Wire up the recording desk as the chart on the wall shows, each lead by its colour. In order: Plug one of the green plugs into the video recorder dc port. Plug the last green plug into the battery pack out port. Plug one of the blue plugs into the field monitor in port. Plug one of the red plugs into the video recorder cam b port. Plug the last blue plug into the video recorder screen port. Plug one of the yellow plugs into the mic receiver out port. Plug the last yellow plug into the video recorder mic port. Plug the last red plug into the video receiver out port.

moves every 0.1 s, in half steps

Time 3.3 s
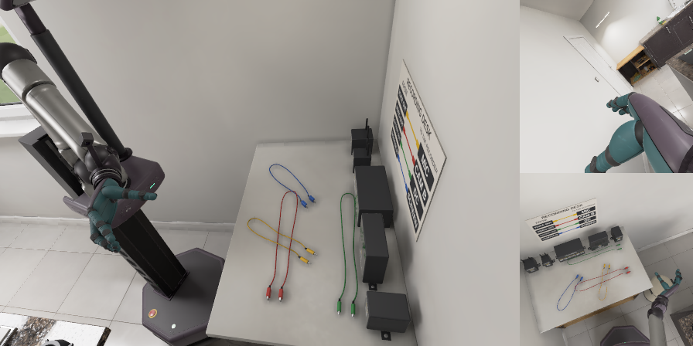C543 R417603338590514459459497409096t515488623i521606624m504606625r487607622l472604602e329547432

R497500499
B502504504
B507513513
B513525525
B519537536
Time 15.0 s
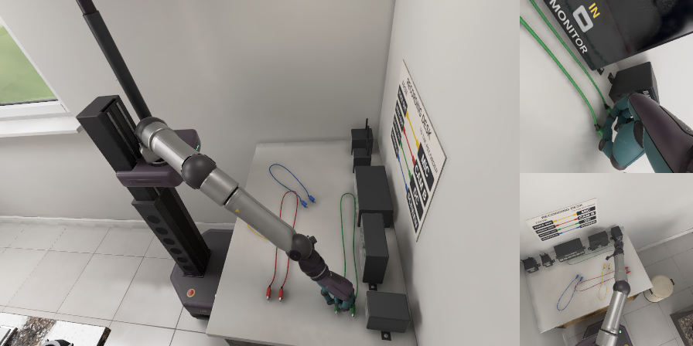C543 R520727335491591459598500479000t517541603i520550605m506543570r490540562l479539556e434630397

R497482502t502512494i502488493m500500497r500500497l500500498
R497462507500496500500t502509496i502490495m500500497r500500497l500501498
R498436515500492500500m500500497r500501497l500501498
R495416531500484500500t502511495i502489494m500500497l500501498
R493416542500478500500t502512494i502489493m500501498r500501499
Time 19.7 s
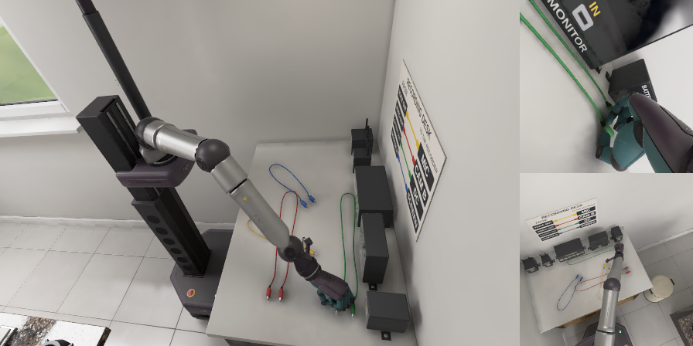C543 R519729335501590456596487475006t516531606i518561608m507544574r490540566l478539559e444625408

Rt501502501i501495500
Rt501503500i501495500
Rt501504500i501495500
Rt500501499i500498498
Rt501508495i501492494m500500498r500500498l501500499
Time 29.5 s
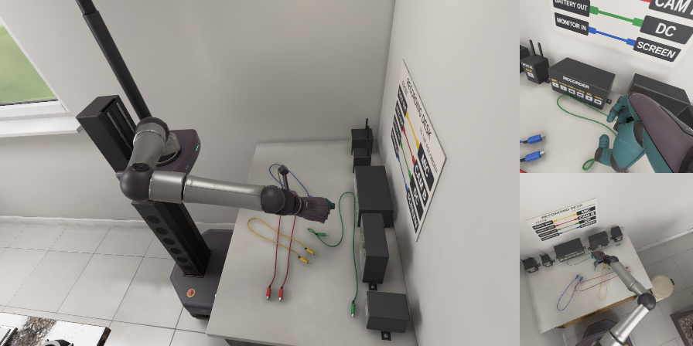C543 R515694402510590542599497483012t517528607i517567608m507544574r490540566l479539560e400618380

R493498504508548516500
R493500504505550516500
R493500504505550516500
R493500504504552514500
R492500502503552512500
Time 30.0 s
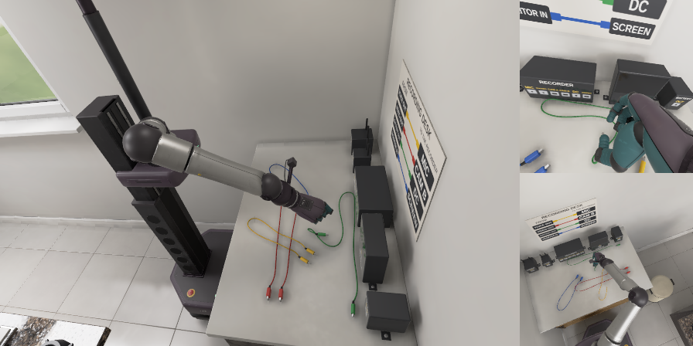C543 R514695403514590542587509451012t517528607i517567608m507544574r490540566l479539560e410595392

R492500502500552512500
R492500502499552510500
R492500502498552508500
R492502502497552507500
R494502501495552508500
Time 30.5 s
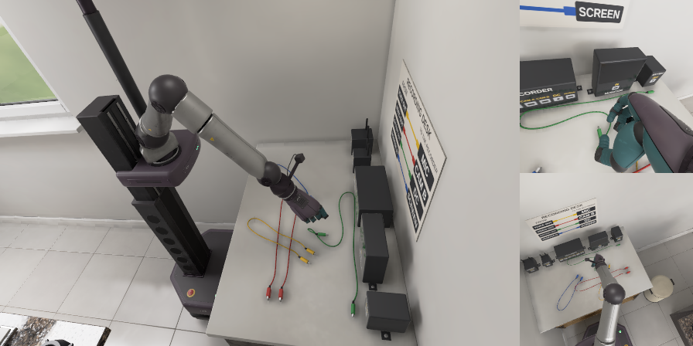C543 R513696403522591535564514424012t517528607i517567608m507544574r490540566l479539560e427578417

R495504503494552506500
R493506504493554504500
R491510505493554504500
R494510506492552502500
R494514506491552501500
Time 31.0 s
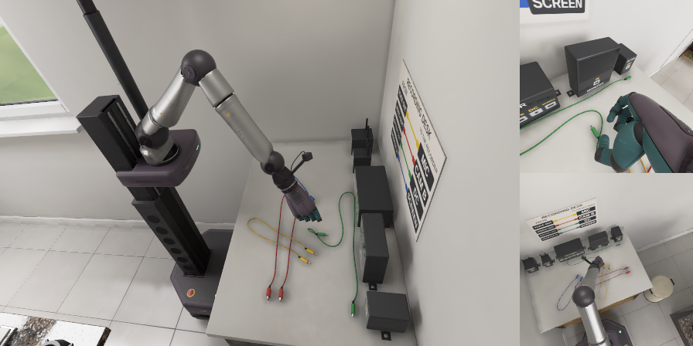C543 R513698403530593522532512406012t517528607i517567608m507544574r490540566l479539560e442577448

R493518507491552501500
R493520507490552499500
R493522507490552499500e544576633
R494526506489552497500e537584622
R494530506488552496500
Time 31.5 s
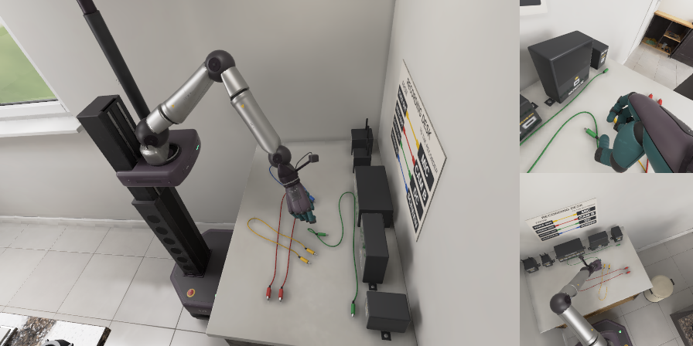C543 R512702403536593505497506400012t517528607i517567608m507544574r490540566l479539560e451589475

R494536506490552495500
R495542508489550493500
R494552506489546493500
R494560506491542494500
R495562503492532495500
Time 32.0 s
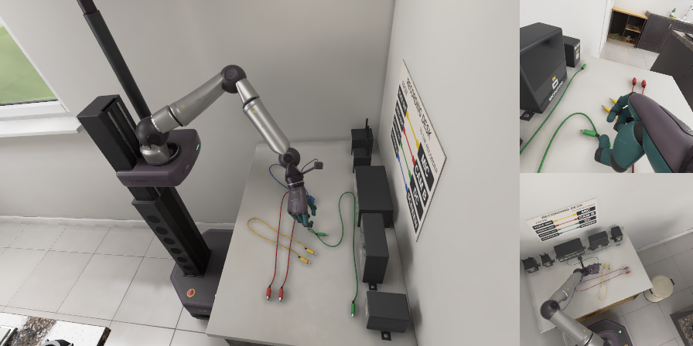C543 R511712404539591486465501406012t517528607i517567608m507544574r490540566l479539560e456609493

R496556500496520498500
R497538499
R496520498499504498500
hold
hold
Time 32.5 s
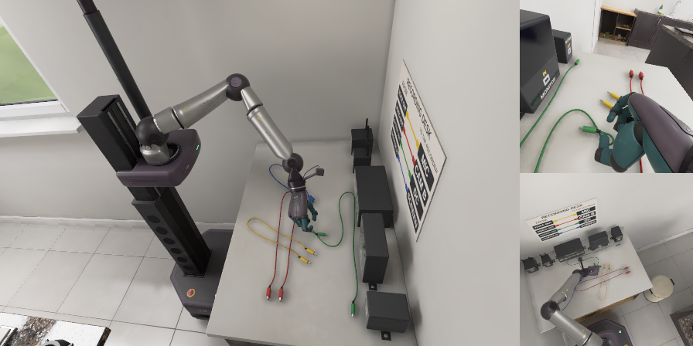C543 R511718404539590482459499409012t517528607i517567608m507544574r490540566l479539560e457619495

R497500499
hold
hold
hold
R498500497
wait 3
R505510490500488500500
R515520482501476502500
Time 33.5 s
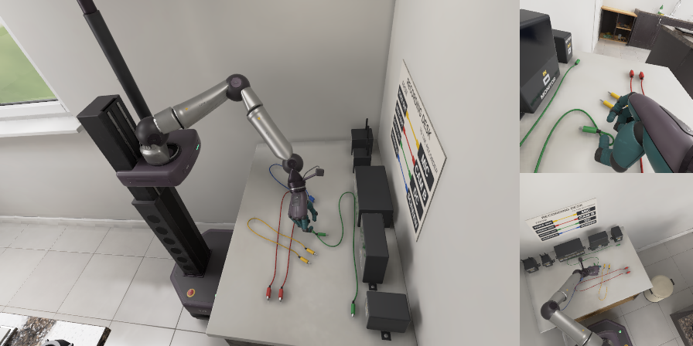C543 R511718404539590482460499408012t517528607i517567608m507544574r490540566l479539560e457619495

R521530473503468501500
R525534473503466501500
R521536478502474499500
R517536485
R510528494
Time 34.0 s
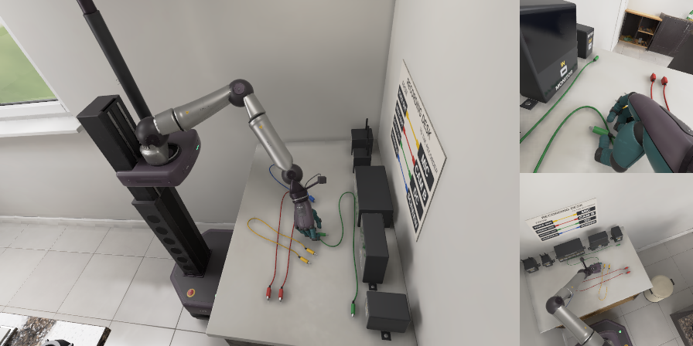C543 R516725400541591491478500402012t517528607i517567608m507544574r490540566l479539560e460621487

hold
hold
hold
hold
hold
R497502499
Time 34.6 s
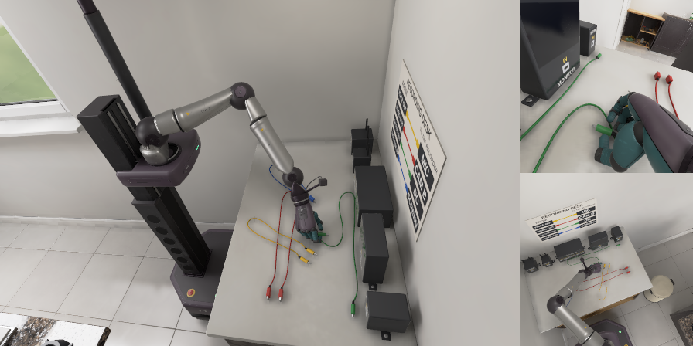C543 R517727399541591491479500402012t517528607i517567608m507544574r490540566l479539560e461624486

R498504501
R498506501500498500500
R500506500
R497508499
R497508499
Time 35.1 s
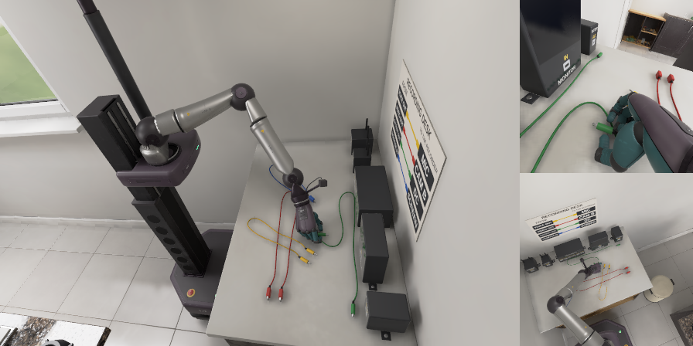C543 R517729400541591492480500402012t517528607i517567608m507544574r490540566l479539560e461625486

R497508499
R497506499
R497498499i500499501
hold
hold
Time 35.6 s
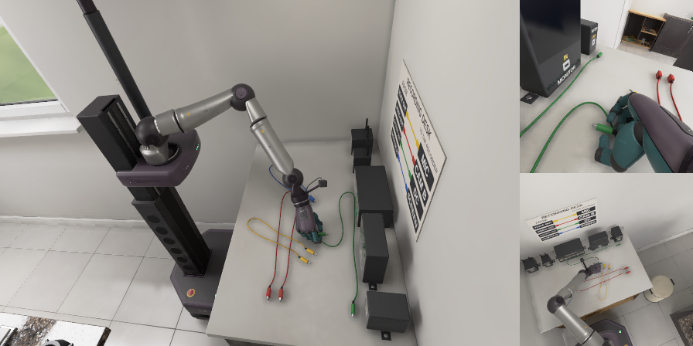C543 R517729399541591491480500402012t517528607i518566608m507544574r490540566l479539560e461625486

hold
hold
hold
Rt500503500i500496500
Rt500505500i500495500
R497502499i501495500
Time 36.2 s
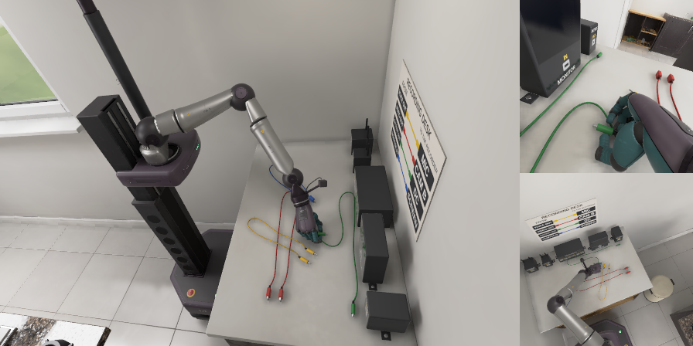C543 R517729399541591492480500402008t517530607i518563608m507544574r490540566l479539560e461625486

Ri501495500
Ri501495500
Rt500502500i500495500
Rt500497500i500495500
Ri500495500
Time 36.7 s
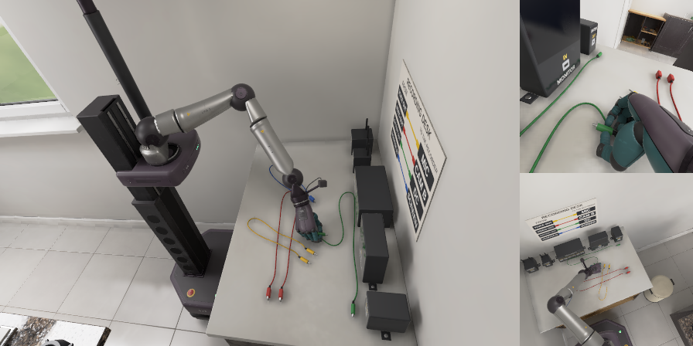C543 R517729399541591492480500402003t517533607i518558608m507544574r490540566l479539560e461625486

Rt501502499i501498499
Rt501511495i501493495m500500498r500500498l500501498
Rt502518491i503487491m500500497r500500497l501500497
R500500500t502519490i503484490m500500497l501500497
Rm500500497r500500497l501501497
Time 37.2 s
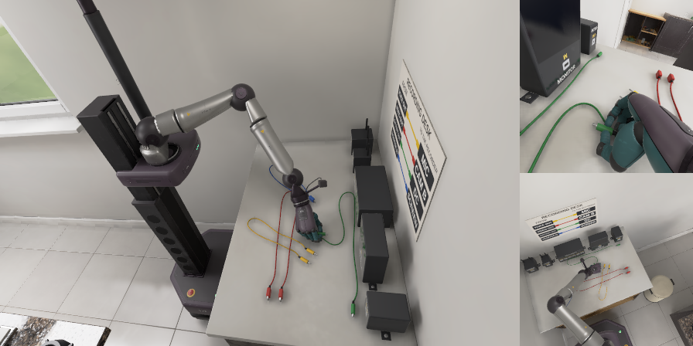C543 R517729400541591492480500402000t518535606i519556607m507544572r490540564l479539557e461625486

Rm500500497r500500497l501500497
R499502498t502518489i503483489m500500497r500500497l500500498
Rt502519489m500500497r500500497l500500498
hold
R499502498m500500497r500501497l500501498
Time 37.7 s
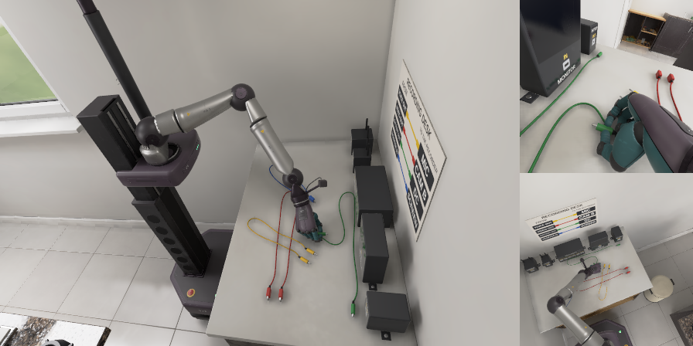C543 R517729400541591492480500402000t518535606i519556608m507544567r490540559l479540553e461625486

hold
Ri504482488m500500497l500501498
Rm500501498r499501499
hold
hold
R499490498m500500499r500501499l500501500
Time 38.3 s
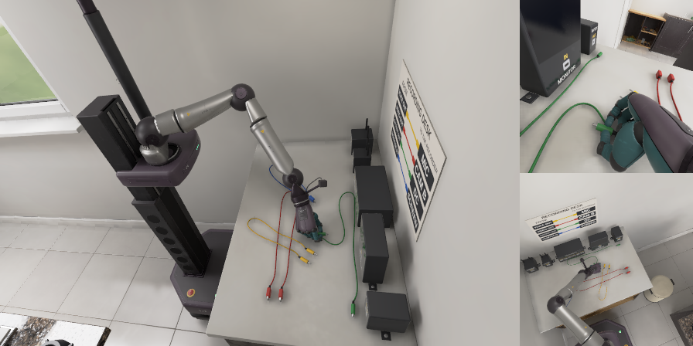C543 R517729400541591492480500402000t518535606i519556608m507545563r490542557l478541551e461625486

R500476500
R503452505
R507430512498500501500t501515491i503485490r500501499
R518412526499498503500t501510495i502489494m500501499l500500499
R531404542501498506500t501509495i502491494
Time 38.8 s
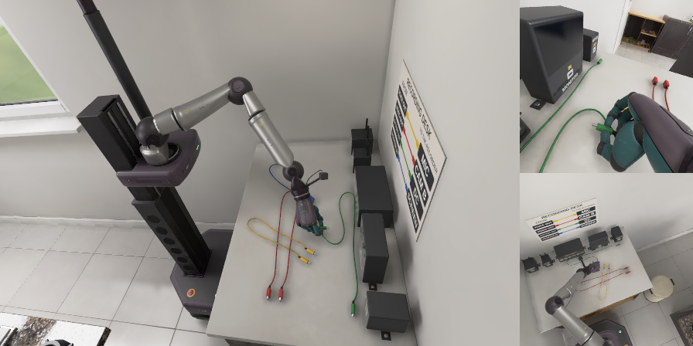C543 R518720402541591491480500402000t518535607i518556609m507545562r490543556l478542551e459618488

R548412560502498508500
R561432573504496510500m500500501
R573470577502496511500
R580504573501496509500
R572540557501498509500
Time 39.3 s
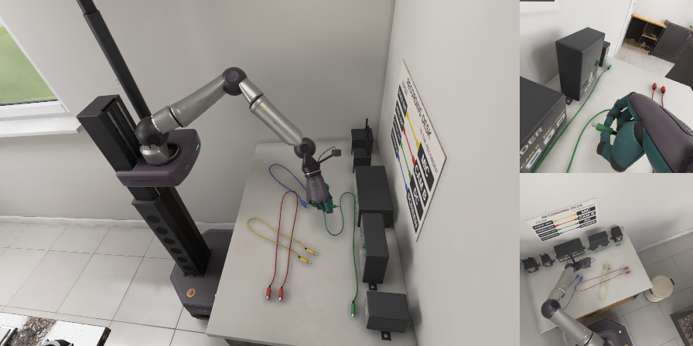C543 R530709415535593493482500402001t518535607i519556608m507546563r490543555l478542550e457612492

R561558538t501511494i502489493l501500501
R542562519t501513493i502487492
R529552508t501515492i502486491
R514534503502498499500
R504516500
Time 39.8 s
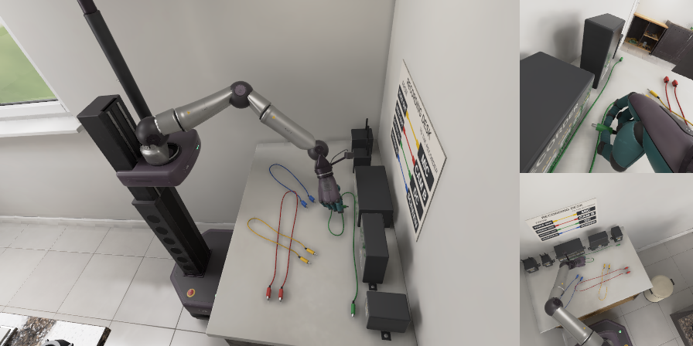C543 R539720421533594494483499402000t518535607i520556609m507546563r490543556l478542551e460625490

hold
hold
hold
R501498497
R505498497500504500500
R510498496500506500500
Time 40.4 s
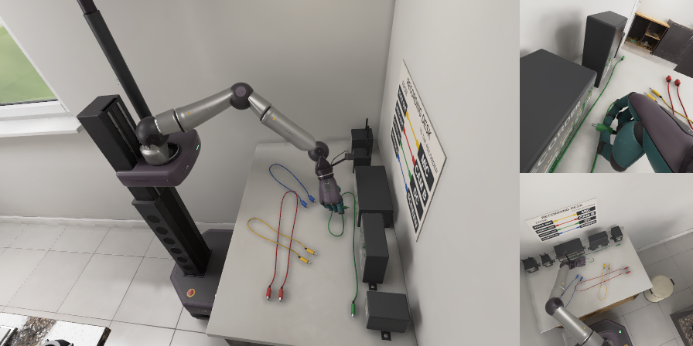C543 R540720420533594494483500401000t518535607i519556609m507546563r490543556l478542551e460625489

R512498497500508500500
R512498497500508500500
R511496495501508502500
R513496494501508502500
R513496494501508502500
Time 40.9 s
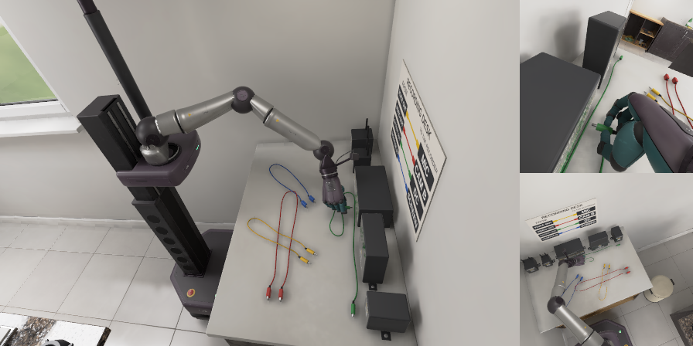C543 R543720420532595493477500403000t518535607i519556609m507546563r490543556l478542551e461628486

R514498496
R511498495
R510498496
R510498496
R508498498
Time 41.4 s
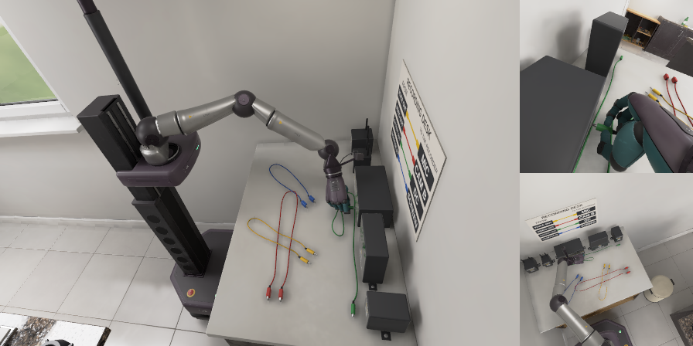C543 R545720419531595492475500403000t518535607i519556609m507546563r490543556l478542551e462631483

R508498498
R506498499
R507498500
R509498499t503516490i503484489
R512498500t503517489i503482487
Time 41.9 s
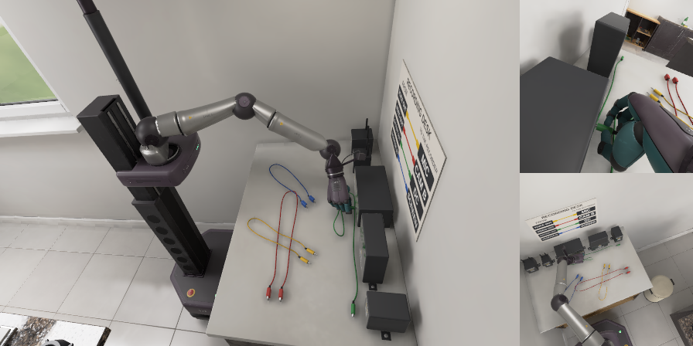C543 R547720419531595492475500403000t517536607i519556609m507546563r490543556l478542551e462632482

Rt504518488
R497498499
hold
hold
hold
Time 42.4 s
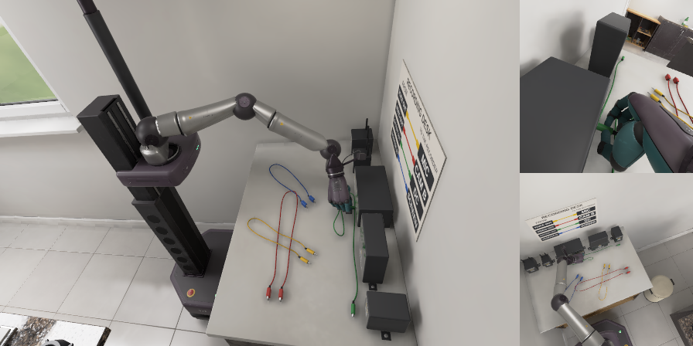C543 R547720419531595492475500403000t517536606i519556609m507546563r490543556l478542551e462632482

hold
hold
Rt503516491i504484489
R500496500t502511494i502488492
R502496499
R507496500t502513493i502486491
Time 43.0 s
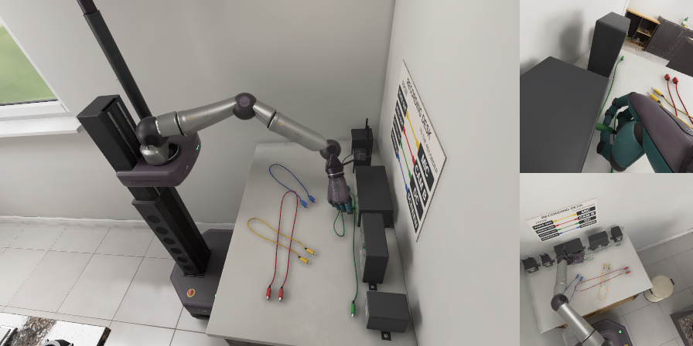C543 R547720419531595492475500403001t518536607i523557609m507546563r490543556l478542551e462632482

R514494503t502515491i499483488
R514496503t503518489i500481486
R514496503t505520488i503479485
R515498502t506522486i505477483
R517496501t507523484i506476481
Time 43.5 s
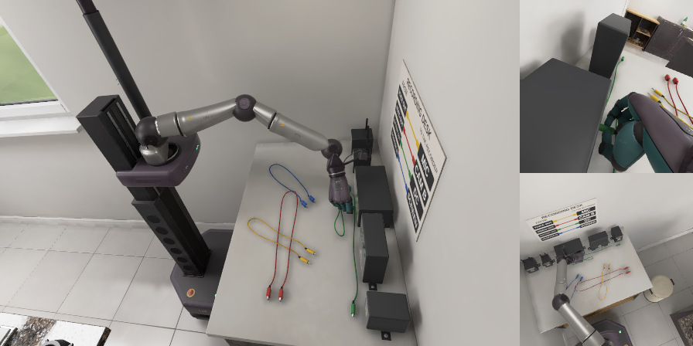C543 R548720419531595492474500403000t516537606i518557609m507546563r490543556l478542551e463633480

R519496500
R522496501t505523484i506476481
hold
hold
hold
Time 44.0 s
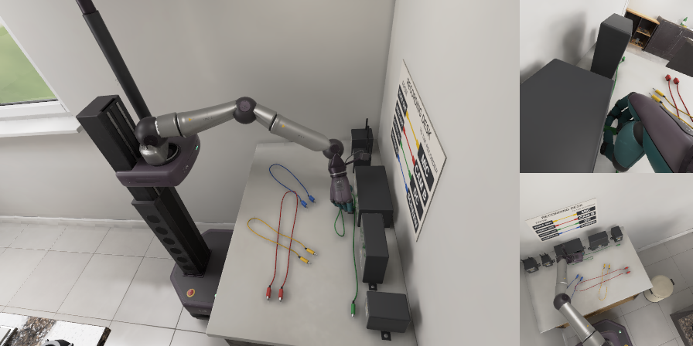C543 R549720419530595492474500403000t513537606i518557609m507546563r490543556l478542551e463635479

hold
hold
R508494502
R504496502
hold
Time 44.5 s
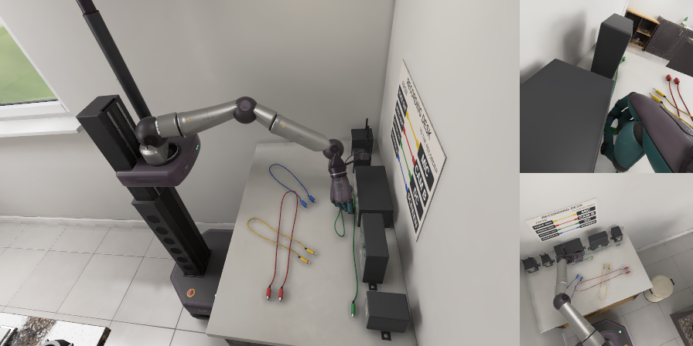C543 R549720419531595492474500403000t513537606i518557609m507546563r490543556l478542551e463635479

hold
hold
hold
R500496504t506518489i505480486
R498496504t502506497i501492496
Rt500499500i500501500
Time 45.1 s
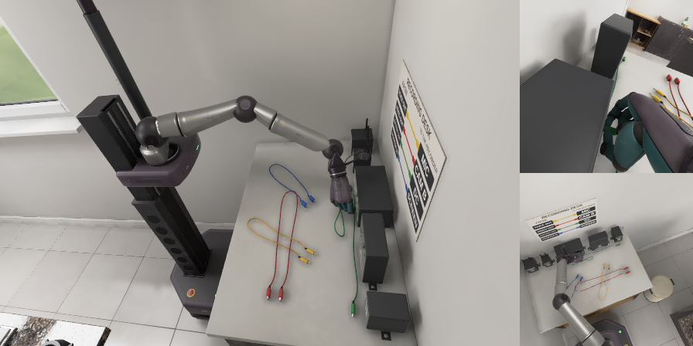C543 R549720419531595492475500403000t514537606i518557610m507546563r490543556l478542551e463634480

R497496502t500497500i500503500
R494498501t499494500i499505499
R487500501t501489502i499509498m500499505r500498504l500498504
R482500502t503493502i499508498m500498507l500499503
R481500500t504497500i500504499m500498507r500498507l501498505
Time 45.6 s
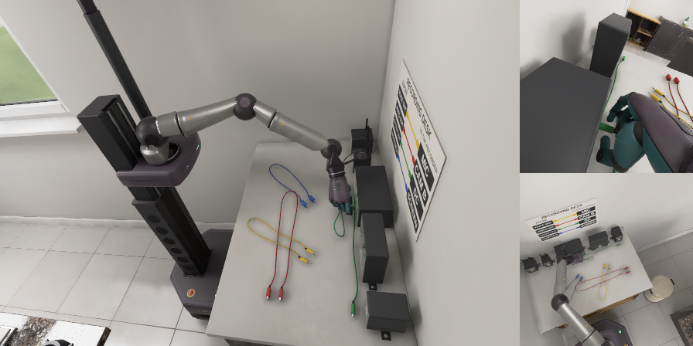C543 R548720420531595492475500403014t515527607i517568608m507544568r490541559l478541554e462632482

Ri500499500m499500506r500499504l500500503
Rm499500504r500500504l500500503
R495498499m500500503r500500502l500500502
Rt501504500i501495500m500500502r500500503l501499503
Ri501495500
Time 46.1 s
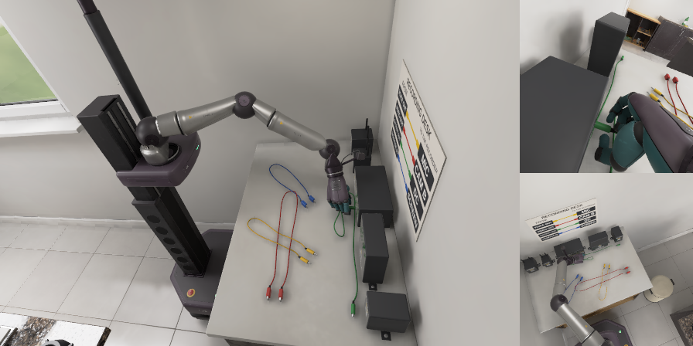C543 R546720420531595492475500403009t517530606i518564608m506543574r490541565l479539559e462631483

Rt500504500i500495500
Ri500495500
Ri501495500
Rt500502500i501494500
Rt500503500i501494499
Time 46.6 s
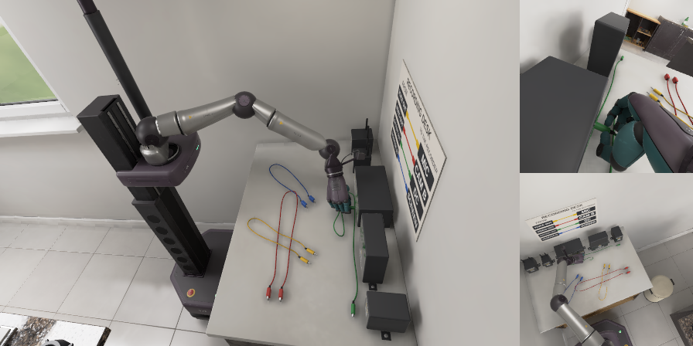C543 R546720420531595492475500403002t517534606i519557609m506544574r490541566l479539560e462631483

Rt500503500i500500499
Rt501500500i500499499
Rt501505497i501492496m500500499r500500499l500500499
Rt502512493i503485492m500500497r500500497l500500497
Rt502517489i504482488
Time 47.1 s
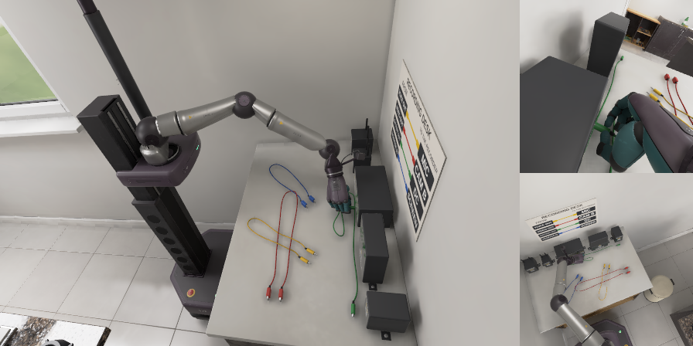C543 R546720420531595492475500403001t518534607i518556609m506544572r490541564l479539558e462631483

Rt502518489m500500497r500500497l501500497
Rt502519488i504481487m500500497r500500497l501501498
Rm500500497l501501498
Rm500500497r500500497l500500498
hold
Rm500500497r500501497l500500498
hold
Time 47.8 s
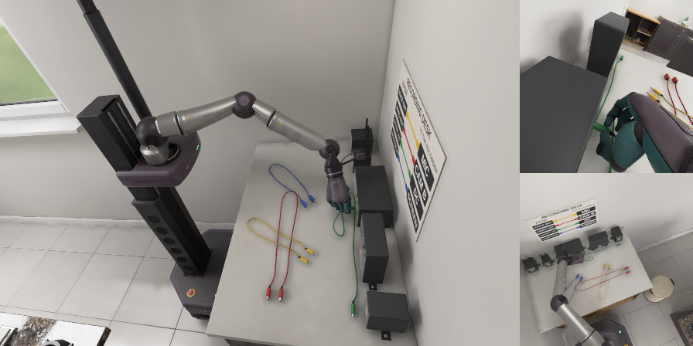C543 R546720420531595492475500403001t518534607i519556609m506544567r490541559l479540553e462631483

Rt502522485i504479484m500500497r500501498l500501498
R503498498t503524483i505477482r499501498
R505496497i505476481m500501498l500501499
R507496496t503525482r499501499l500501499
R510496496m500501499r500501499
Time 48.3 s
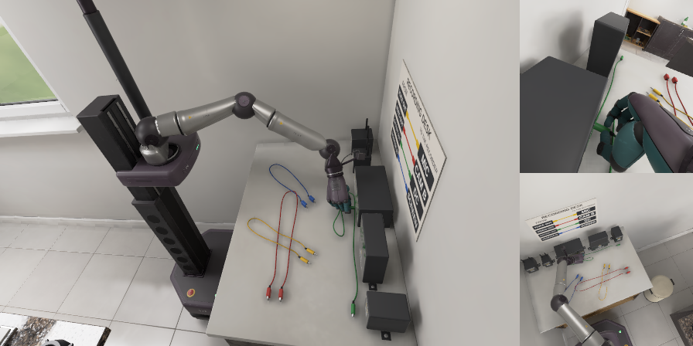C543 R546720420531595492475500403001t518534607i519556609m506545563r490542556l478541551e462632482

R511498498
R513500499
hold
R513498502
R513492502
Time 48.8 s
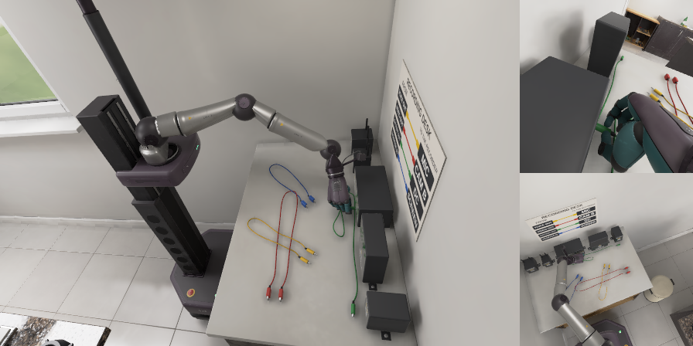C543 R547720419531595492474500403001t516535607i519556609m506545563r490543556l478541551e462633481

R515490502
R517490501
R517492501
R514496501
R516498500
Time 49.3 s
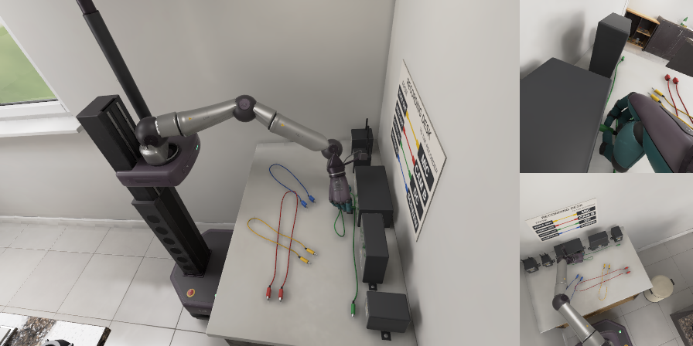C543 R548720419531595492474500403000t514536606i518557610m506545563r490543556l478541551e463633480

R516496500
R514494501t507522484i506475479
hold
hold
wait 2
R504494502
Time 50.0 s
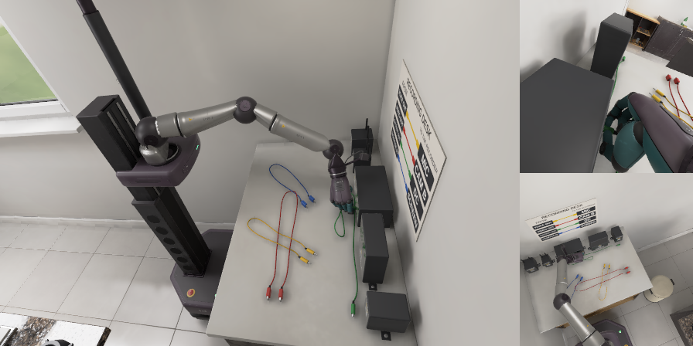C543 R549720419530595492474500403000t514536606i518556610m506545563r490543556l478541551e463634479

R498494504t506517489i505480485
Rt502506497i501492496
R498492504t500499500i500501500
Rt500497500i500503500
Rt500495500i500505500
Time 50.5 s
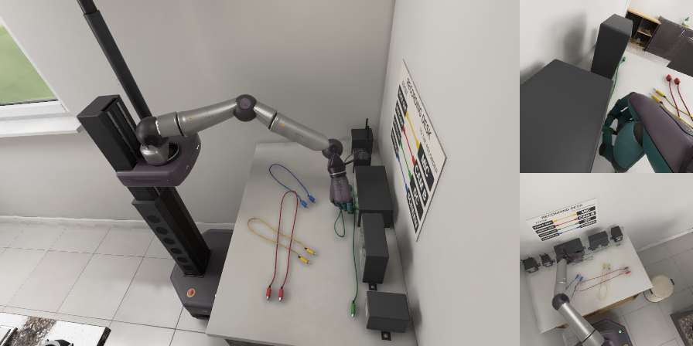C543 R549720419531595492475500403003t515535606i518559610m506545563r490543556l478541551e463633480

Rt501491501i499510498m500499505r500498504l500499504
R499498498t502494501i499510497m500499506r500499504l500499503
Rt502497500i499505498m500500506r500498507l501498505
Ri500499500m500500506l500500503
Rt501500500m500499505r500500504l500500503
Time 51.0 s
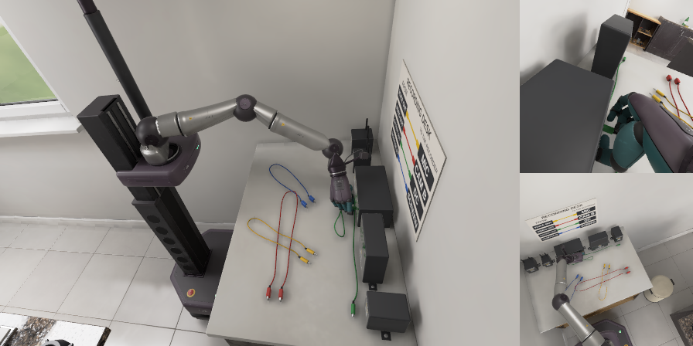C543 R549719420531595492475500403013t517528606i517567608m506544571r490540563l478540556e463633480

R496496498i500498500r500500502l500500503
R495494499m500500502r500500502l500500502
R493486500l501500501
R488470503r500500501l501500501
R480452503r500500501
